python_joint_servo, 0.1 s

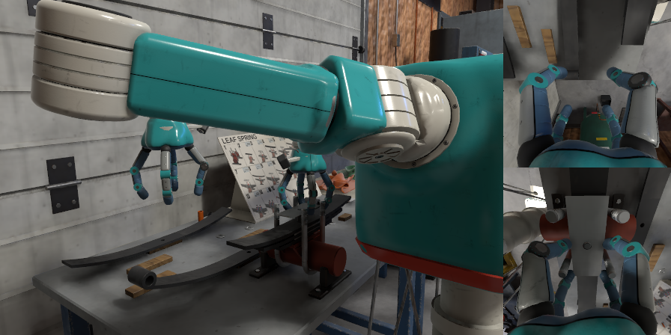R joints 97 14 -77 99 -86 84 -40, 314 72 153, -1 2 -100, 80 -60 -3, 62, tips 0 -37 123, 38 0 123, 0 38 123, -37 0 123. L joints 68 91 -52 121 -76 94 -79, 369 370 231, 0 -1 -100, -60 -80 1, 76, tips 0 45 123, 45 0 123, 0 -45 123, -45 0 123. Torso joints 430. Base. Camera -201 705 381, 72 -67 -17, -68 -73 -3
right.servo_j([1.690, 0.244, -1.337, 1.720, -1.506, 1.462, -0.699])
right.gripper.move(0.062)
right.move_thumb(0.000, -0.037, 0.123)
right.move_index(0.038, 0.000, 0.123)
right.move_middle(0.000, 0.038, 0.123)
right.move_ring(-0.037, 0.000, 0.123)
left.servo_j([1.183, 1.583, -0.903, 2.111, -1.319, 1.635, -1.376])
left.gripper.move(0.076)
left.move_thumb(0.000, 0.045, 0.123)
left.move_index(0.045, 0.000, 0.123)
left.move_middle(0.000, -0.045, 0.123)
left.move_ring(-0.045, 0.000, 0.123)
torso.move(0.430)
base.move(0.000, 0.000, 0.000)

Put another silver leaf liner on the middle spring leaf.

right.servo_j([1.686, 0.243, -1.342, 1.721, -1.511, 1.458, -0.698])
right.gripper.move(0.047)
right.move_thumb(0.000, -0.032, 0.122)
right.move_index(0.030, -0.002, 0.122)
right.move_middle(0.000, 0.031, 0.122)
right.move_ring(-0.030, -0.002, 0.122)
